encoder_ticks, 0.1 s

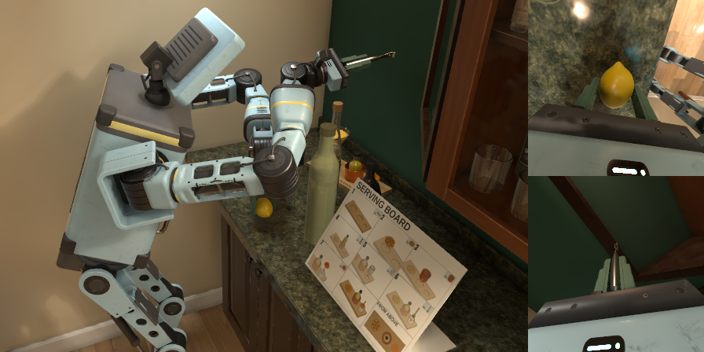R joints 123 22 -71 95 13 -67 -86, 651 -51 1418, 98 15 16, 20 -89 -40, 13. L joints 118 13 -106 107 -88 73 12, 391 -7 932, 1 -2 -100, -99 -14 0, 56. Torso joints 452. Base. Camera 145 -1387 1891, 15 84 -52, 99 -16 2
3449,2300,1238,3130,2200,1284,1070,13,3388,2190,847,3270,1043,2883,2183,56,452,0,0,2048

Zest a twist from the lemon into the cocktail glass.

3448,2300,1238,3131,2199,1284,1070,0,3366,2184,830,3266,1015,2867,2192,50,452,0,0,2048
